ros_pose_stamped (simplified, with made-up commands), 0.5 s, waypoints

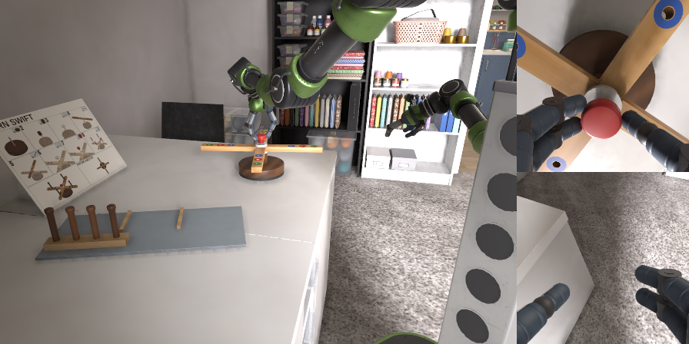R 482 -330 146, 68 -18 -71, -26 -97 0, 59, tips 0 -39 145, 12 37 146, -12 37 146. L 720 102 144, 0 1 -100, -8 -100 -1, 32, tips 0 25 145, 12 -23 147, -12 -25 147. Base. Camera -390 728 511, 81 -45 -37, -49 -87 -1
right_pose: {position: {x: 0.4818, y: -0.3298, z: 0.1457}, orientation: {x: 0.916, y: -0.121, z: 0.380, w: 0.049}}
right_gripper: {position: 0.0594}
right_thumb: {thumb_x: 0.0000, thumb_y: -0.0391, thumb_z: 0.1452}
right_index: {index_x: 0.0115, index_y: 0.0374, index_z: 0.1464}
right_middle: {middle_x: -0.0115, middle_y: 0.0374, middle_z: 0.1464}
left_pose: {position: {x: 0.7198, y: 0.1021, z: 0.1441}, orientation: {x: -0.999, y: 0.040, z: 0.000, w: 0.006}}
left_gripper: {position: 0.0324}
left_thumb: {thumb_x: 0.0000, thumb_y: 0.0253, thumb_z: 0.1446}
left_index: {index_x: 0.0115, index_y: -0.0231, index_z: 0.1468}
left_middle: {middle_x: -0.0115, middle_y: -0.0253, middle_z: 0.1470}
base: {forward: 0.0000, left: 0.0000, turn_left: 0.000}

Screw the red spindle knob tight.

right_pose: {position: {x: 0.4821, y: -0.3297, z: 0.1456}, orientation: {x: 0.915, y: -0.121, z: 0.381, w: 0.049}}
right_gripper: {position: 0.0601}
right_thumb: {thumb_x: 0.0000, thumb_y: -0.0394, thumb_z: 0.1450}
right_index: {index_x: 0.0115, index_y: 0.0378, index_z: 0.1464}
right_middle: {middle_x: -0.0115, middle_y: 0.0378, middle_z: 0.1464}
left_pose: {position: {x: 0.7213, y: 0.1030, z: 0.1447}, orientation: {x: -0.834, y: -0.551, z: -0.002, w: 0.002}}
left_gripper: {position: 0.0311}
left_thumb: {thumb_x: 0.0000, thumb_y: 0.0263, thumb_z: 0.1456}
left_index: {index_x: 0.0115, index_y: -0.0212, index_z: 0.1467}
left_middle: {middle_x: -0.0115, middle_y: -0.0216, middle_z: 0.1470}
